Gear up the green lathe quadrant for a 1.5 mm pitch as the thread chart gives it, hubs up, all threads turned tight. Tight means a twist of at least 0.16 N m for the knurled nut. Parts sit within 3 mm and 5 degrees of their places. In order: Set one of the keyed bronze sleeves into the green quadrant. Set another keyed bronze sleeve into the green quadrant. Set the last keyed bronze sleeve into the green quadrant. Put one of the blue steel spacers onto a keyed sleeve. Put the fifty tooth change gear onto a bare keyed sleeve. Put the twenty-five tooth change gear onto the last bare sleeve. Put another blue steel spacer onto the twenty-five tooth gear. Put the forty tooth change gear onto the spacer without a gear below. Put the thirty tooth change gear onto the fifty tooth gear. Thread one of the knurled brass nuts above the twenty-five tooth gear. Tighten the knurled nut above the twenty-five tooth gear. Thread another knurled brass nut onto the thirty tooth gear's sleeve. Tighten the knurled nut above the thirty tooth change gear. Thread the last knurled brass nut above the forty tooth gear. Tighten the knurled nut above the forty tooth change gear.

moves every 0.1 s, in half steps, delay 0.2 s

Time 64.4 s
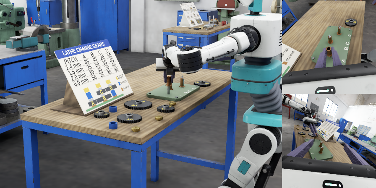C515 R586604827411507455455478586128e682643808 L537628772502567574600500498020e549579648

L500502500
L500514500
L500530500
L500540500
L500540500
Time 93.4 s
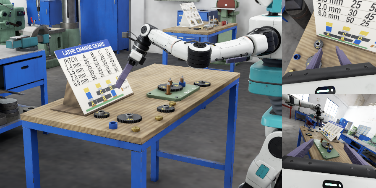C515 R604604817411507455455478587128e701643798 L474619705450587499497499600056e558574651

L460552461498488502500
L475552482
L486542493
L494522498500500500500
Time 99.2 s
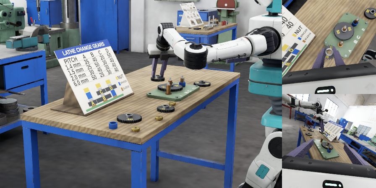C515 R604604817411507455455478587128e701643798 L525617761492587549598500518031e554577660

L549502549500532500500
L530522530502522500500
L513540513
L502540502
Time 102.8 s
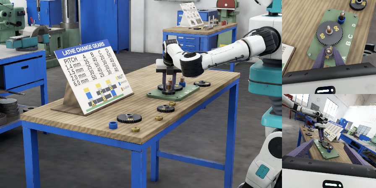C515 R604604817411507455455478587128e701643798 L537638773500587549600500500031e553587667

hold
L500496498
L500482496
L500460494
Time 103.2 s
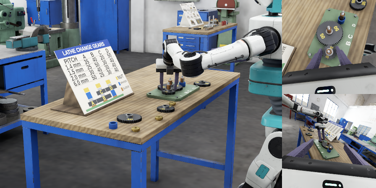C515 R604604817411507455455478587128e701643798 L537638773500587549600500500056e553586667

L499434488500498500500
L493418480500494500500
L482434461500482500500
L475462444500470500500
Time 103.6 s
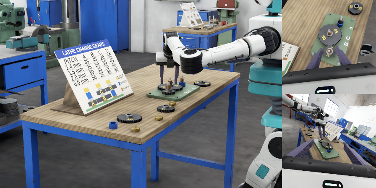C515 R604604817411507455455478587128e701643798 L536625770499587550600500502056e553581665

L468484436500464498500
L466496436500462498500e521482449
L468502436498462500500
L468502436498464500500
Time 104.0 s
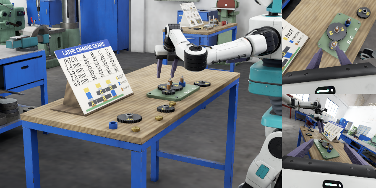C515 R604604817411507455455478587128e701643798 L530619757487587548596499527056e557577654

L468502434500464500500
L466502434500462500500
L466500436500462500500
L466500436498462500500
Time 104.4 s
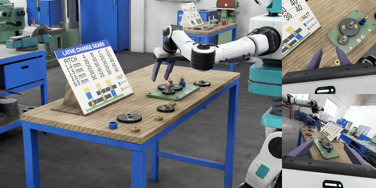C515 R604604817411507455455478587128e701643798 L522620741473587541583500556056e562575644

L466500434498462500500
L468500434500462500500
L468502434500462500500
L466502434498464500500
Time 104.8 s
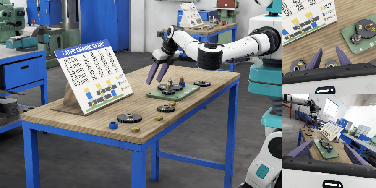C515 R604604817411507455455478587128e701643798 L515620728463587533566499575056e567573637

L466500436498464500500
L468500436500462500500
L466500434500462500500
L466500434500462500500
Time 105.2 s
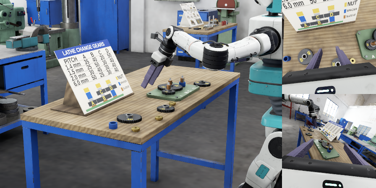C515 R604604817411507455455478587128e701643798 L508620714456587521542500591056e571572633

L466500434498462500500
L468502434498462500500
L468502434500462500500
L468500434500462500500
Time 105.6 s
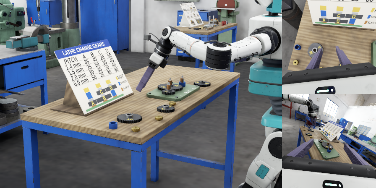C515 R604604817411507455455478587128e701643798 L500620699452587507514500599056e573572631

L468500434498462500500
L468500436498462500500
L466500436500462502500e494492504
L466500436500462502500e494494506
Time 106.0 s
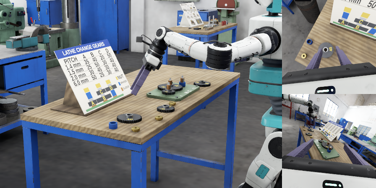C515 R604604817411507455455478587128e701643798 L493620685452588493485500599056e572572632

L466500434500462500500
L468504436498464500500
L468508434498464500500
L468518436500464500500
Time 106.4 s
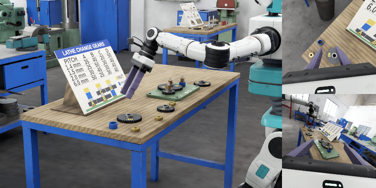C515 R604604817411507455455478587128e701643798 L486620670456587480458500591056e570571634

L467538444500470502500
L473554456498478502500
L482552471498488500500
L489542487
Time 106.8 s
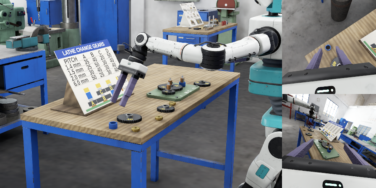C515 R604604817411507455455478587128e701643798 L479628658462587470438500579056e567574637

L496522496500500502500
hold
hold
L500500500
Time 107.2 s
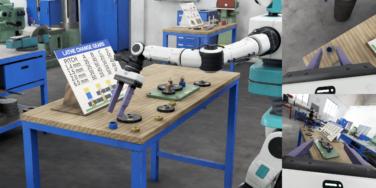C515 R604604817411507455455478587128e701643798 L478634656462587469437500577056e567575637

hold
hold
hold
L498502500
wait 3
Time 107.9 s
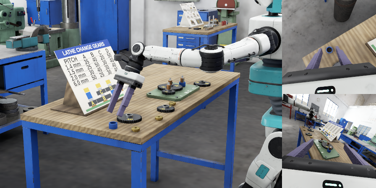C515 R604604817411507455455478587128e701643798 L477634656462587469437500578056e567575638

L494516494
L491534489
L491540491
L490536493
L494532496
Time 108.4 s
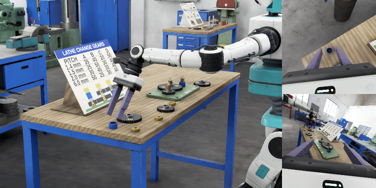C515 R604604817411507455455478587128e701643798 L476639655462587469437500577056e567577638

L498526496
L498514498
hold
hold
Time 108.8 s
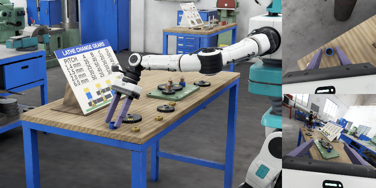C515 R604604817411507455455478587128e701643798 L475645654462587469437500578056e566578639

L502500500500500500460
L502500500500500500460
L500500500500500500460
hold
L500500500500500500460
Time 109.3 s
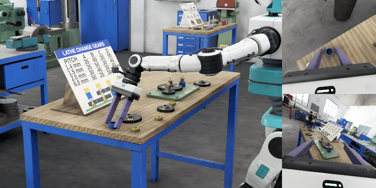C515 R604604817411507455455478587128e701643798 L475645654462587469437500578056e566578639

L500500500500500500466
L500498500
L500482500
L500462500
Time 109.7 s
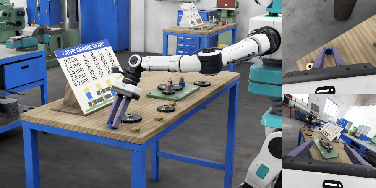C515 R604604817411507455455478587128e701643798 L475645654462587469437500578033e566578639

L500440500
L500428500
L500440500
L500458500
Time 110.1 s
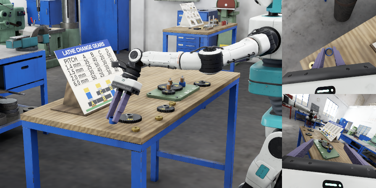C515 R604604817411507455455478587128e701643798 L475636654462587469437500578033e567576638

L500478502
hold
hold
L498500500
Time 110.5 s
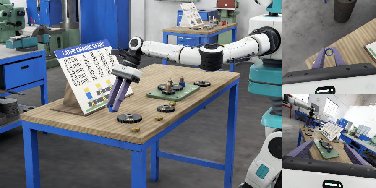C515 R604604817411507455455478587128e701643798 L475628654462587469437500578033e566574638

hold
L502500502
L509498517500504500500
L518496535500510500500
L530494560500518500500
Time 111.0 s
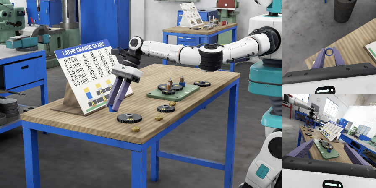C515 R604604817411507455455478587128e701643798 L476628655462587470438500578033e567574638

L539494579500524498500
L547492589500528498500
L548492595500530498500
L548492595500530500500e496492504
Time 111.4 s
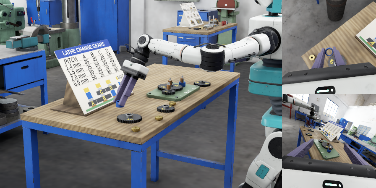C515 R604604817411507455455478587128e701643798 L484626671457587476452500588033e568574637

L548494595502528500500e494498508
L548492595502528498500e487502515
L548494595500530498500
L546492595500530500500
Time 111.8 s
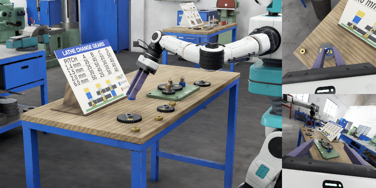C515 R604604817411507455455478587128e701643798 L495625692453587487473500596033e566574638

L548492595500530498500
L548492597500530498500
L548492597500528500500
L548492597502528500500
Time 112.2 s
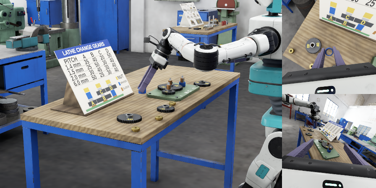C515 R604604817411507455455478587128e701643798 L505623713451587497495501600033e562576645

L548492595502530498500
L548492595500530500500e473498554
L548492597500530500500e472498558
L548492597500530500500
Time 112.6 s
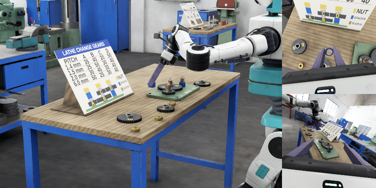C515 R604604817411507455455478587128e701643798 L516621734452587508517500599033e556577656

L548492595502530500500
L548492595502530500500
L548494593500530498500
L547498589500526498500
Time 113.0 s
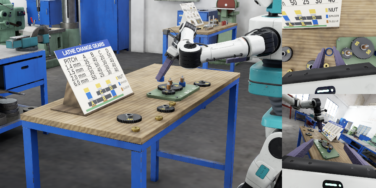C515 R604604817411507455455478587128e701644798 L527619756455587519539500592033e551578670

L539506577502522500500
L523524546502514500500
L509538517502506500500
L502540502
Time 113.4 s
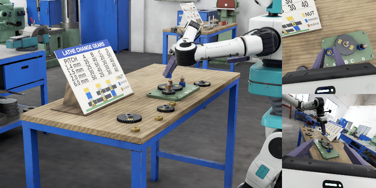C515 R604604817411507455455478587128e701644798 L535621771459587526553500585033e549580682

L500532498
L500518498
hold
hold
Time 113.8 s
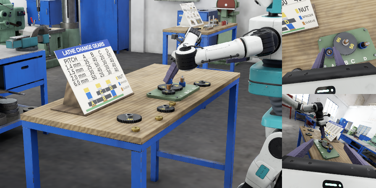C515 R604604817411507455455478587128e701644798 L535628772459587527554500584033e550583681

hold
L498504502498500500500
L498512502
L498520502
L500526500
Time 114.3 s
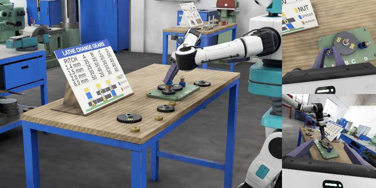C515 R604604817411507455455478587128e701644798 L535630772459588526554500584033e550584682

L500524500
L500518500
L500510500
hold
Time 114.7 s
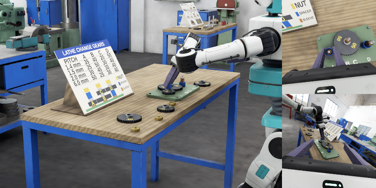C515 R604604817411507455455478587128e701644798 L535635772459587526554500584033e550586681

L500502500500502500500
hold
hold
L500500500
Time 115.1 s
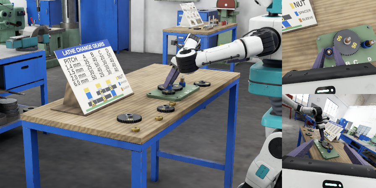C515 R604604817411507455455478587128e701644798 L535635772459587526555500584033e550586681

L500500500500500500523
hold
hold
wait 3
L500496500
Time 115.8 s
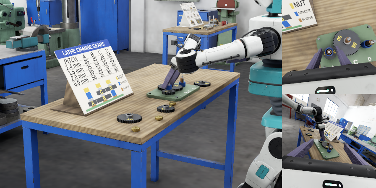C515 R604604817411507455455478587128e701644798 L535635772459587526555500584056e550586681

L504478498
L506458494500498500500
L503438482500496500500
L494428466500490500500e495458482
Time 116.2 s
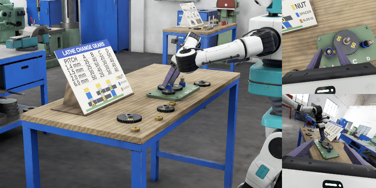C515 R604604817411507455455478587128e701644798 L535630771459587526554500584056e550584681

L478448437500480502500
L461478411500472502500
L454496399500468502500
L452498395500466504500
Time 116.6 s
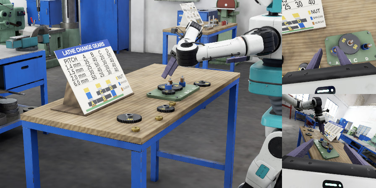C515 R604604817411507455455478587128e701643798 L531619758455587521542500591056e550578672

L452498395500464504500
L450498395502464504500
L450498397500466504500
L452498397500466504500
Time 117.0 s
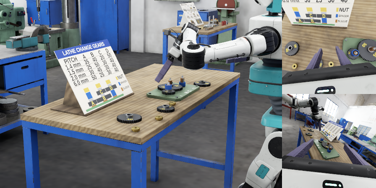C515 R604604817411507455455478587128e701643798 L520619735448585509517500599056e556577656

L452498395500464504500
L452498395498464504500
L450498397498466504500
L450500397500466504500
